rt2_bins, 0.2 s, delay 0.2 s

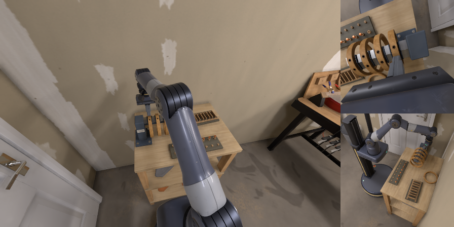R 593 172 193, -21 -1 -98, -3 100 0, 0. Base. Head -10 43. Camera 24 140 711, 72 -12 -68, -17 -99 0

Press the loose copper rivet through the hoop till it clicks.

0 128 128 128 128 128 128 255 128 128 128 128 128
